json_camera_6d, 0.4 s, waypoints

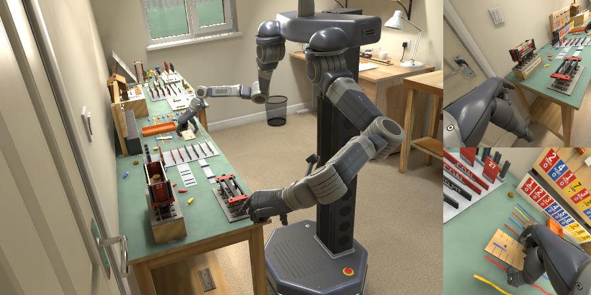R -180 -71 1841, 11 89 44, -95 22 -21, 41, tips 15 9 117, 15 85 117, 6 44 74, -10 40 66, -21 39 60. L 111 186 921, -5 68 73, 97 22 -13, 72, tips 15 12 123, 15 -106 123, 6 -43 75, -10 -40 66, -21 -39 60. Base. Camera 719, -11 -89 -43
{"right": {"position": [-0.180, -0.071, 1.841], "rotation": [0.282, 0.394, -0.875, -0.953, 0.223, -0.207], "gripper": 0.041, "thumb": [0.015, 0.009, 0.117], "index": [0.015, 0.085, 0.117], "middle": [0.006, 0.044, 0.074], "ring": [-0.010, 0.040, 0.066], "little": [-0.021, 0.039, 0.060]}, "left": {"position": [0.111, 0.186, 0.921], "rotation": [0.251, -0.697, 0.671, 0.967, 0.218, -0.135], "gripper": 0.072, "thumb": [0.015, 0.012, 0.123], "index": [0.015, -0.106, 0.123], "middle": [0.006, -0.043, 0.075], "ring": [-0.010, -0.040, 0.066], "little": [-0.021, -0.039, 0.060]}, "base": [0.000, 0.000, 0.000]}

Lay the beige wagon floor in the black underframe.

{"right": {"position": [-0.180, -0.066, 1.842], "rotation": [0.282, 0.392, -0.876, -0.953, 0.221, -0.209], "gripper": 0.033, "thumb": [0.015, 0.014, 0.109], "index": [0.015, 0.079, 0.109], "middle": [0.006, 0.044, 0.074], "ring": [-0.010, 0.040, 0.067], "little": [-0.021, 0.039, 0.060]}, "left": {"position": [0.111, 0.186, 0.921], "rotation": [0.251, -0.697, 0.672, 0.967, 0.218, -0.135], "gripper": 0.072, "thumb": [0.015, 0.013, 0.123], "index": [0.016, -0.106, 0.124], "middle": [0.006, -0.044, 0.075], "ring": [-0.010, -0.040, 0.066], "little": [-0.021, -0.039, 0.059]}, "base": [0.000, 0.000, 0.000]}
